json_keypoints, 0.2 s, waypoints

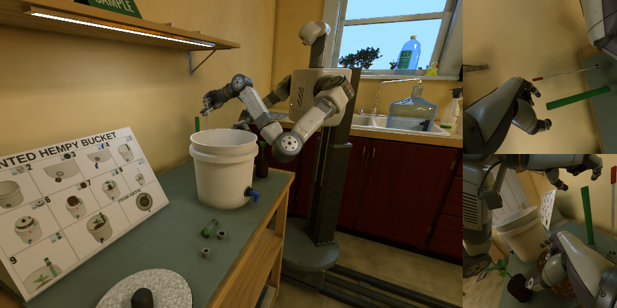R 427 101 165, -18 87 -46, 95 28 16, 55, tips 15 -1 125, 15 94 125, 6 44 74, -10 40 66, -21 39 59. L 610 47 283, 80 6 -60, -7 100 0, 36, tips 15 -12 124, 15 -82 125, 6 -44 74, -10 -40 66, -22 -39 59. Base. Camera 682 1088 456, -18 -92 -34, -98 19 1
{"right": {"points": [449.0, -3.6, 221.0, 391.6, 89.9, 159.4, 462.5, 111.2, 171.5], "thumb": [15.2, -1.0, 124.6], "index": [15.0, 94.1, 125.4], "middle": [6.1, 43.9, 74.0], "ring": [-9.8, 40.2, 65.8], "little": [-21.2, 39.1, 59.2]}, "left": {"points": [513.7, 40.1, 354.2, 607.7, 75.1, 282.7, 611.9, 19.3, 282.7], "thumb": [14.7, -11.7, 124.2], "index": [15.1, -81.8, 125.2], "middle": [6.5, -43.6, 74.2], "ring": [-10.0, -40.1, 66.0], "little": [-21.6, -39.2, 59.4]}, "base": [0.0, 0.0, 0.000]}

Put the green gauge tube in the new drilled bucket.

{"right": {"points": [448.9, -3.5, 221.1, 391.6, 90.0, 159.5, 462.4, 111.3, 171.6], "index": [15.3, 93.4, 124.9], "middle": [6.1, 43.9, 74.1], "ring": [-9.9, 40.2, 65.6], "little": [-20.9, 39.1, 59.2]}, "left": {"points": [512.5, 33.9, 347.9, 606.2, 68.0, 275.6, 609.8, 12.5, 275.5], "thumb": [15.6, -12.1, 124.1], "index": [15.1, -81.8, 125.0], "middle": [6.5, -43.5, 74.2], "ring": [-10.0, -40.0, 66.0], "little": [-20.8, -39.3, 58.6]}, "base": [-0.1, 0.1, 0.000]}
